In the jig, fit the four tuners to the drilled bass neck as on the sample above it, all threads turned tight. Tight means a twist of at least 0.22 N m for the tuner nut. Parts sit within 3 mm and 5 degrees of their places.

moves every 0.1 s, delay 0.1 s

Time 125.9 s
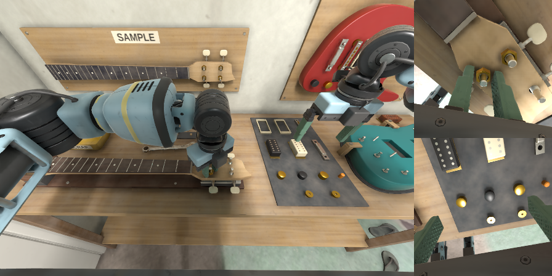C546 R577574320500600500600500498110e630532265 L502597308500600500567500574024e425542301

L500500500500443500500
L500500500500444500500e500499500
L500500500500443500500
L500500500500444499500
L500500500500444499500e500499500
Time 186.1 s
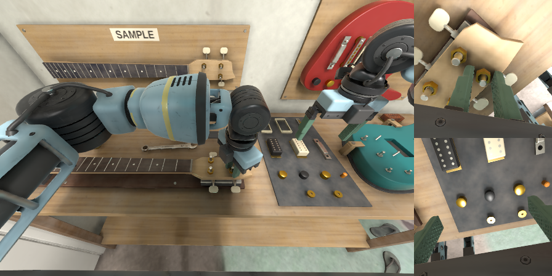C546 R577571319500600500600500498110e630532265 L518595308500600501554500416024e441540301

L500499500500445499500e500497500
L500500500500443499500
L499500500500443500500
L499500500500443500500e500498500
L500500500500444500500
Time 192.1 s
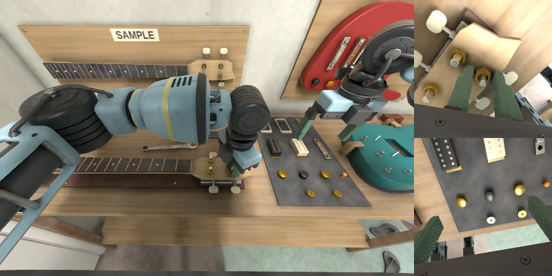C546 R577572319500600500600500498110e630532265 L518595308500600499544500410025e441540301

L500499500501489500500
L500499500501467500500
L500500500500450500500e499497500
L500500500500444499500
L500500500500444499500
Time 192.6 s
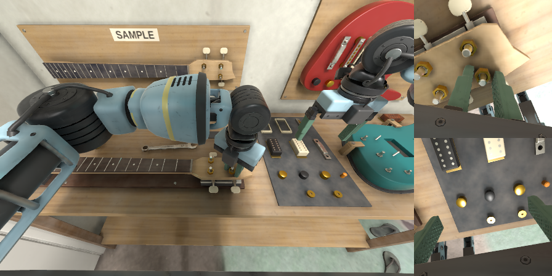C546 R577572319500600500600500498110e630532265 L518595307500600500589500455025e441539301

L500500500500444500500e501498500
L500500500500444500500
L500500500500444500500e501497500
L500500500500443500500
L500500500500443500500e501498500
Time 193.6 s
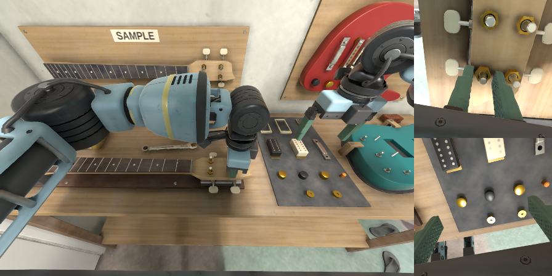C546 R577572320500600500600500498110e630532265 L518596308500600500502500600025e441538301

L500499501500443500500e501495500
L500500500500443500500
L500500500500444500500
L500500500500444500500e502497500
L500500500500444500500
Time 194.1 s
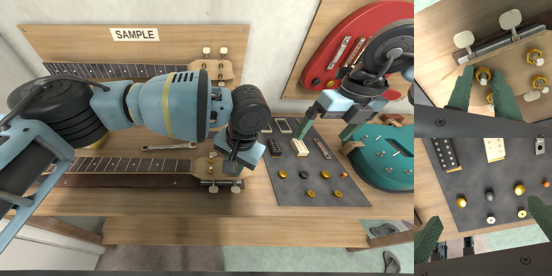C546 R577571319500600500600500498110e630532265 L518595308500600500414500550025e441536301

L500500500500443500500
L500499499500443499500e498493499
L500500499500442499500
L500500500500441500500
L500502500500440500500
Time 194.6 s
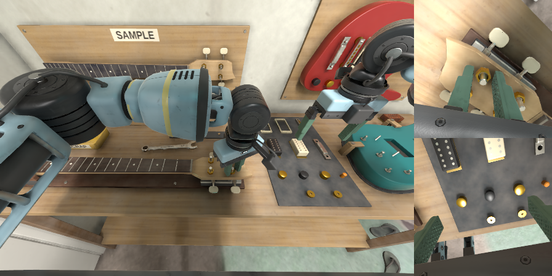C546 R577572319500600500600500498110e630532265 L518595308500600500422500438025e442534301

L500500500501452500475e499494499
L500499500500475500500
hold
L500501500
L500501500500512500500
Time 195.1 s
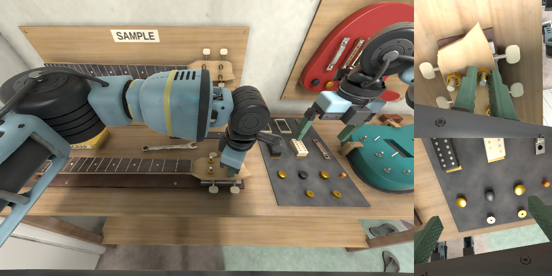C546 R577572320500600500600500498110e630532265 L518595308500600500456500410016e442533301

L500501500500535500500
L500501500500552500500
L500501500500558500500e501504501
L500501500500559500500
L500501500500558501500
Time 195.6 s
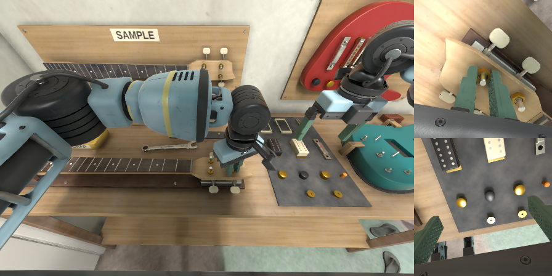C546 R577572319500600500600500498110e630531265 L518594307500600500405500468016e442534300

L500501500500557501500e502503500
L500501500500556500500
L500501500500557500500e500501500
L500501500500556501500
L501501500500557501500
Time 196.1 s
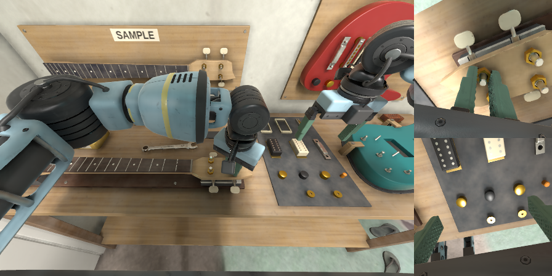C546 R577572319500600500600500498110e630532265 L518595308500600500427500568016e441537301

L501501500500557500500e500502500
L501501500500557500500
L501501500500556500500
L501501500500557500500
L501501500500557500500e499500500
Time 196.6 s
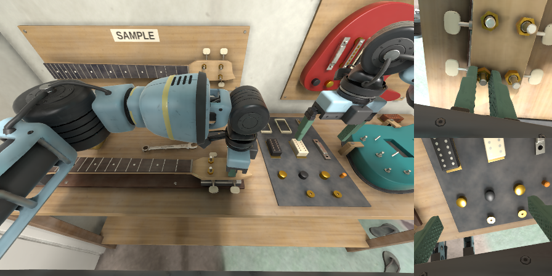C546 R577572320500600500600500498110e630532265 L518595308500600500534500594016e441539301

L501501500500557500500
L501501500500557500500
L501501500500556500500
L501501500501556500500e500500500
L500501500501557500500
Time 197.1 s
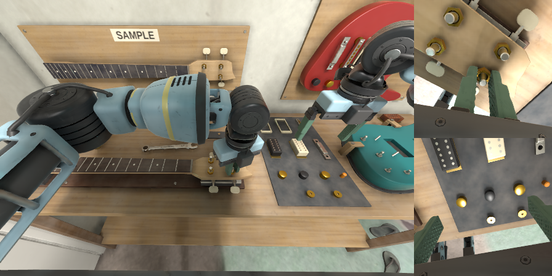C546 R577572319500600500600500498110e630532265 L518595308500600499596500526016e441540301

L500501500500557500500
L500501500500556500500e500500500
L500501500500557500500
L500501500500557501500
L500501500500546501510
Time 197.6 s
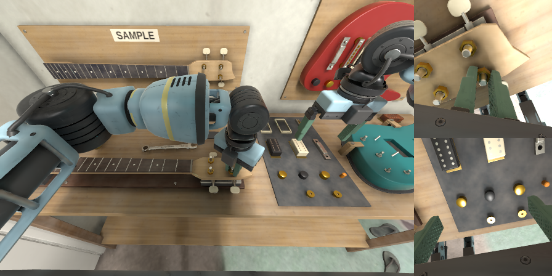C546 R577572320500600500600500498110e630532265 L518595308500600500569500428016e441540301

L500501500500523500509
hold
hold
L500500500500489500500
L500500500500467500500e499496500
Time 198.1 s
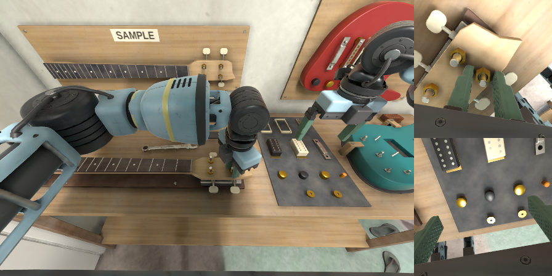C546 R577572320500600500600500498110e630532265 L518596308500600500550500413025e441541301

L500500500500450500500
L500500500500444500500
L500500500500444500500e500498500
L500500500500443500500
L500499500501443500500
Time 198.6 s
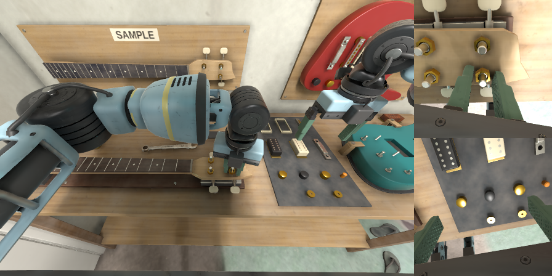C546 R577572319500600500600500498110e630532265 L518595308500600500599500485025e441540301

L500499500501444500500e501498500
L500500500500443500500
L500500500500443499500e500497500
L500500500500443499500
L500500500500444500500e501498500
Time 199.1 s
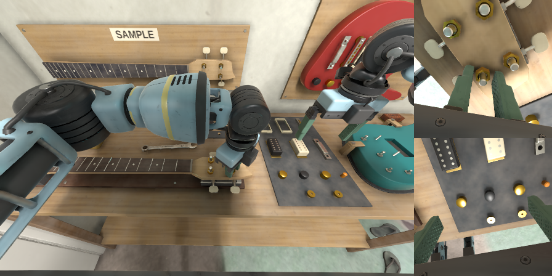C546 R577571319500600500600500498110e630532265 L518595307500600500552500585025e441538301

L500501500500444500500
L500500500500443500500e500495499
L500500500500443499500
L500500500500444499500
L500502500500444500500e499498500
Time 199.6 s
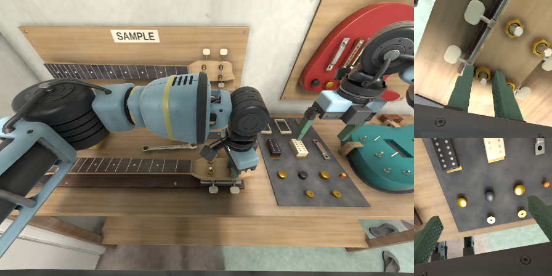C546 R577572320500600500600500498110e630532265 L518596308500600500460500592025e441538301

L500499501500443500500
L500499500500443500500
L500499500500443500500e501497500
L500501499500444499500
L500500500500443499500e501496500
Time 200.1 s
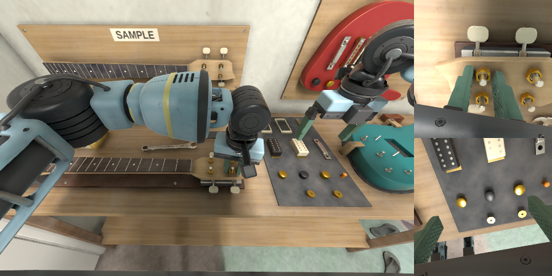C546 R577571319500600500600500498110e630532265 L518595307500600500400500499025e441536301

L500499500500442500500
L500500500500441500500e500494499
L500501500500441500500
L500500500500452500500
L500501499500475500500
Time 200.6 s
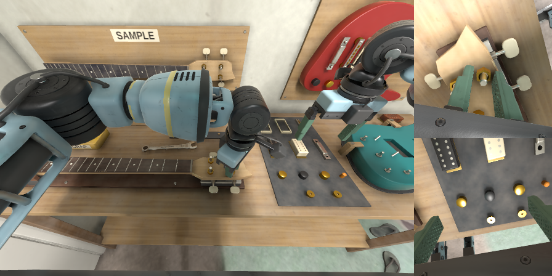C546 R577572320500600500600500498110e630532265 L518596308500600500445500417025e442534301

hold
hold
L500500500500500500475
hold
hold
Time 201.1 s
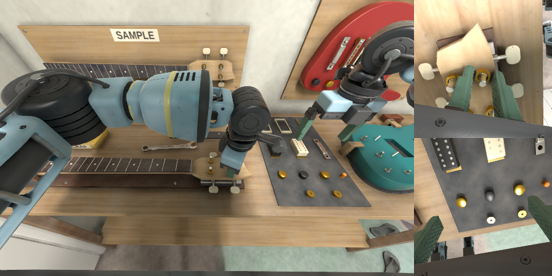C546 R577572319500600500600500498110e630532265 L518596308500600500456500410016e442534301

hold
L500500500500503500500
L500500500500523500500
L500500500500546500500e498500500
L500500500500557500500
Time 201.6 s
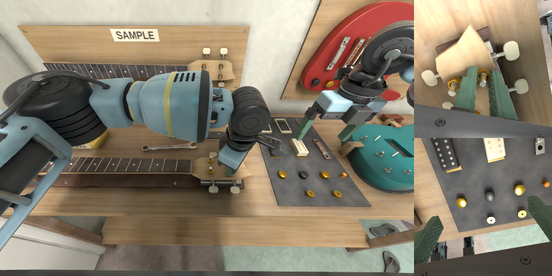C546 R577572320500600500600500498110e630532265 L518596308500600500436500424016e442535301

L500500500500558500500
L500500500500557500500
L500500500500557500500e499501500
L500500501500557501500
L500500501500557501500
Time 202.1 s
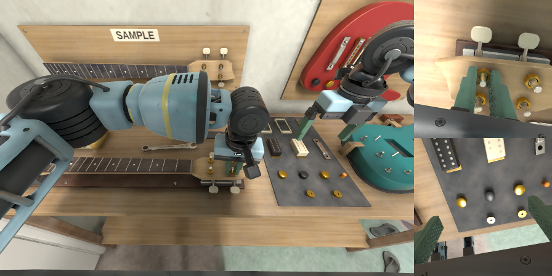C546 R577572320500600500600500498110e630532265 L518596308500600500402500521016e441536301

L500500500500557500500
L500500500500556500500e499500500
L501500500500556501500
L501500500500557501500
L501500500500557500500
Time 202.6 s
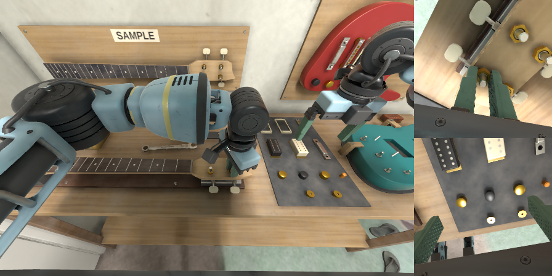C546 R577572320500600500600500498110e630532265 L518596308500600500482500598016e441539301

L500500500500556500500e499499500
L500500500500556500500
L501500500500557501500
L501500500501557501500
L501500500501557500500e499499500
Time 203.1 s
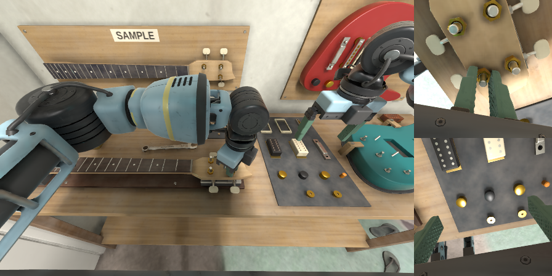C546 R577572320500600500600500498110e630532265 L518596308500600500570501572016e441539301

L500500500500557500500
L500500500500556500500
L500500500500556500500
L500500500500557500500e500500500
L500500500500557500500
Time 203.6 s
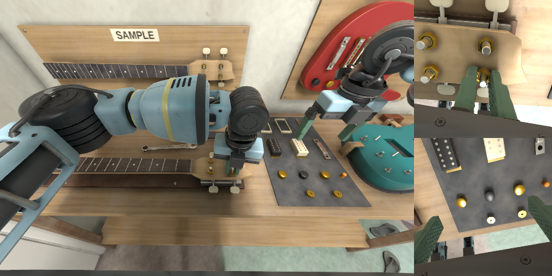C546 R577572319500600500600500498110e630532265 L518596308500600499593500463016e441540301

L500500500500556500500
L500500500500554500510e500500500
L500500500500536500508
L500500499501514500500
hold
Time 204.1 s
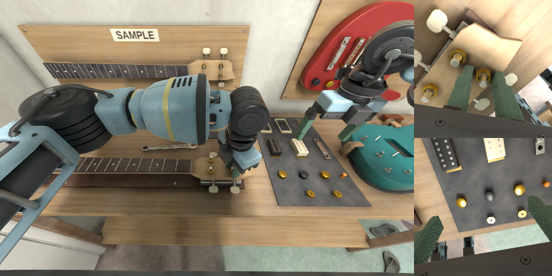C546 R577572319500600500600500498110e630532265 L518596308500600500544500410024e441540301

L500500500500497500500
L500500501500478500500
L500500500500456500500
L500500500500446500500e500498500
L500500500500444499500
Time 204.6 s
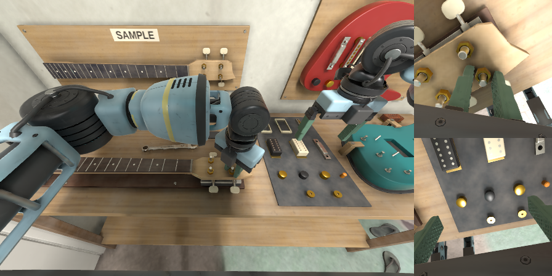C546 R577572319500600500600500498110e630532265 L518596307500600500577500437024e441541301

L500500500500443499500
L500500500500444500500e501498500
L500500500500444500500
L500500500500443500500e501497500
L500500500500443500500
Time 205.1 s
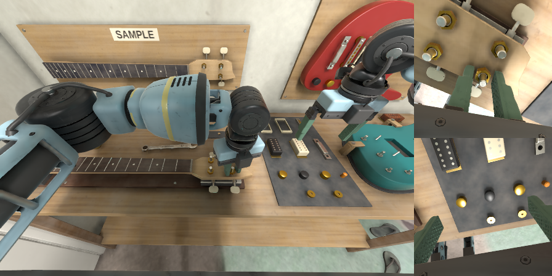C546 R577571319500600500600500498110e630532265 L518595307500600500593500537024e441539301

L500500500500444500500e501497500
L500500500500444499500
L500500500500444500500
L500500500500443500500e500495499
L500500500500443500500
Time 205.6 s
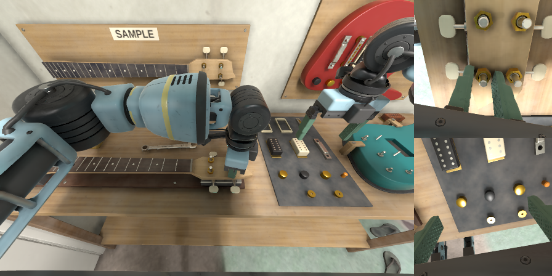C546 R577571319500600500600500498110e630532265 L518596307500600500502500600024e441538301

L500500500500443499500
L500501500500444500500e499498500
L500499500500444500500
L500500500500444500500
L500500500500443499500e500497500
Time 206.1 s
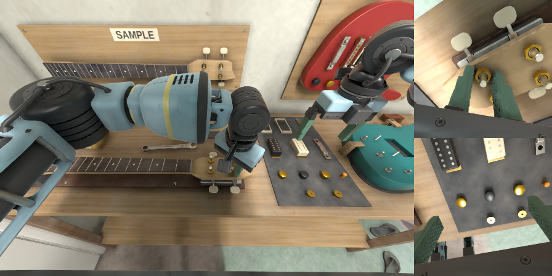C546 R577572319500600500600500498110e630532265 L518596307500600500419500559024e441537301

L500500500500443500500
L500500500500444500500
L500500500500443500500e501497500
L500500500500443499500
L500500500501443499500e499493499
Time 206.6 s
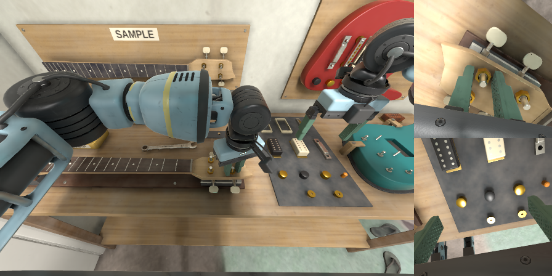C546 R577571319500600500600500498110e630531265 L518595307500600500409500458024e442535300

L500499500500443500476
L500500500500460500500
L500502499500484500500
hold
L500501500500502500500
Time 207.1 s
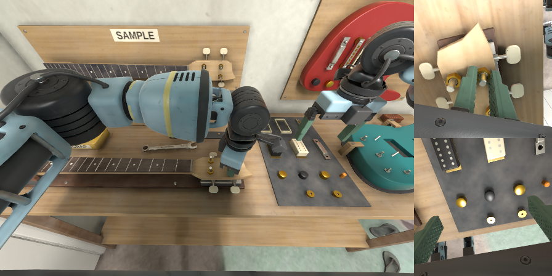C546 R577572320500600500600500498110e630532265 L518596308500600500456500410016e442534301

L500502500500519500500
L500502500500541500500
L500502500500554500500e499503500
L500502500500556501500
L500502500500557501500
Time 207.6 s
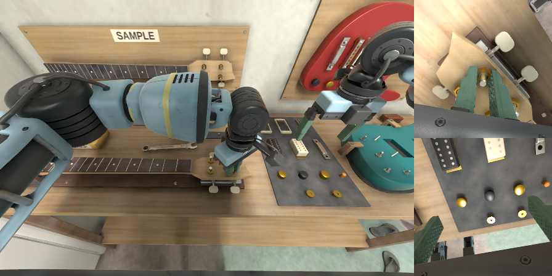C546 R577572320500600500600500498110e630532265 L518596308500600500413500451016e441536301

L500502500500556501500
L500502500499556500500e501503501
L500502500499556500500
L500502500500556501500
L500502500500556501500e501503500
